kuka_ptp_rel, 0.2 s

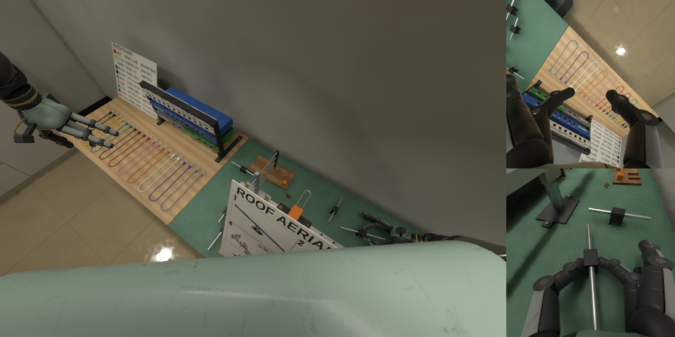R joints 0 64 -63 49 -9 69 105, 266 -485 31, 35 78 -52, 92 -38 4, 15, tips 0 -17 144, 23 78 145, 0 16 146, -23 77 145. L joints 128 63 -131 91 -84 16 23, 506 479 413, 0 0 -100, 1 100 0, 48, tips 0 33 145, 23 -103 129, 0 -32 146, -23 -102 129. Torso joints 934. Base. Camera 122 -5 845, 52 -3 -85, -7 -100 0

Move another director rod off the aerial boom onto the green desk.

R: PTP_REL {A1 0.33, A2 -0.34, A3 -0.32, A4 -0.56, A5 -0.06, A6 0.19, A7 -0.09}
R: GRIP(0.7)
L: GRIP(48.1)
